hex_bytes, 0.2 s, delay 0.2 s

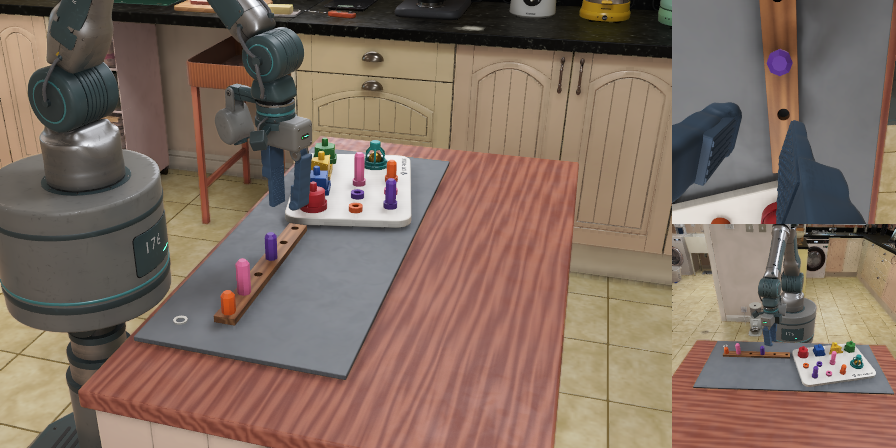R -98 559 1243, 0 100 1, -80 0 60, 32. Base. Camera 669, 0 44 90, 100 0 0

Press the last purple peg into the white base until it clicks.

8747E18577FC7FE830A5A800800800
